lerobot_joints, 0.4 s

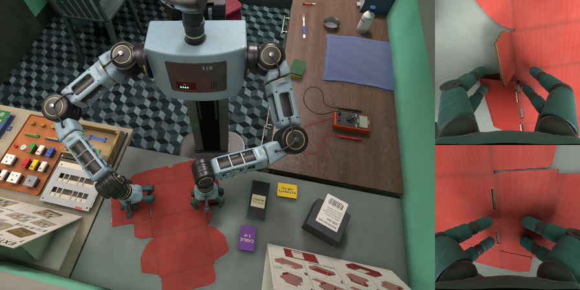R joints 65 57 -86 99 -93 69 -65, 446 -222 805, -6 23 -97, 24 -94 -24, 39, tips 19 -28 113, 19 27 112, -19 27 112, -19 -28 113. L joints 60 21 -79 97 -125 91 -13, 451 31 825, 13 2 -99, 9 -100 -1, 69, tips 19 43 131, 19 -42 131, -19 -44 132, -19 36 132. Torso joints 685. Base. Camera 748 104 1834, -47 -4 -88, -3 100 -3
{"right_j1.pos": 65.2, "right_j2.pos": 57.4, "right_j3.pos": -86.0, "right_j4.pos": 99.2, "right_j5.pos": -93.4, "right_j6.pos": 69.4, "right_j7.pos": -64.6, "right_grip.pos": 35, "right_thumb_x.pos": 18.6, "right_thumb_y.pos": -28.3, "right_thumb_z.pos": 112.6, "right_index_x.pos": 18.6, "right_index_y.pos": 27.2, "right_index_z.pos": 111.7, "right_middle_x.pos": -18.6, "right_middle_y.pos": 27.0, "right_middle_z.pos": 111.9, "right_ring_x.pos": -18.6, "right_ring_y.pos": -28.4, "right_ring_z.pos": 112.8, "left_j1.pos": 60.1, "left_j2.pos": 21.2, "left_j3.pos": -79.2, "left_j4.pos": 96.6, "left_j5.pos": -125.4, "left_j6.pos": 91.0, "left_j7.pos": -12.8, "left_grip.pos": 62, "left_thumb_x.pos": 18.6, "left_thumb_y.pos": 43.2, "left_thumb_z.pos": 131.1, "left_index_x.pos": 18.6, "left_index_y.pos": -42.2, "left_index_z.pos": 131.1, "left_middle_x.pos": -18.6, "left_middle_y.pos": -43.8, "left_middle_z.pos": 132.2, "left_ring_x.pos": -18.6, "left_ring_y.pos": 35.6, "left_ring_z.pos": 131.6, "t1.pos": 685.4, "forward.pos": 0.0, "left.pos": 0.0, "turn_left.pos": 0.0}

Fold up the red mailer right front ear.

{"right_j1.pos": 64.8, "right_j2.pos": 57.6, "right_j3.pos": -86.1, "right_j4.pos": 99.4, "right_j5.pos": -93.8, "right_j6.pos": 68.5, "right_j7.pos": -64.7, "right_grip.pos": 36, "right_thumb_x.pos": 18.6, "right_thumb_y.pos": -28.5, "right_thumb_z.pos": 112.6, "right_index_x.pos": 18.6, "right_index_y.pos": 28.7, "right_index_z.pos": 112.2, "right_middle_x.pos": -18.6, "right_middle_y.pos": 30.0, "right_middle_z.pos": 112.8, "right_ring_x.pos": -18.6, "right_ring_y.pos": -29.1, "right_ring_z.pos": 112.8, "left_j1.pos": 64.5, "left_j2.pos": 27.6, "left_j3.pos": -73.6, "left_j4.pos": 110.4, "left_j5.pos": -118.2, "left_j6.pos": 99.9, "left_j7.pos": -8.6, "left_grip.pos": 62, "left_thumb_x.pos": 18.6, "left_thumb_y.pos": 43.1, "left_thumb_z.pos": 130.9, "left_index_x.pos": 18.6, "left_index_y.pos": -42.6, "left_index_z.pos": 131.1, "left_middle_x.pos": -18.6, "left_middle_y.pos": -41.3, "left_middle_z.pos": 131.5, "left_ring_x.pos": -18.6, "left_ring_y.pos": 42.1, "left_ring_z.pos": 131.4, "t1.pos": 685.5, "forward.pos": 0.0, "left.pos": 0.1, "turn_left.pos": 0.0}
